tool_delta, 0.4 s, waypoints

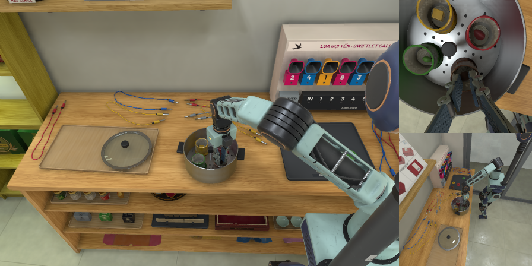R 58 920 714, 1 100 1, 87 -1 49, 16. Base. Camera 1006, -2 73 68, 100 3 0

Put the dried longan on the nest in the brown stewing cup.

R500500502500500500499
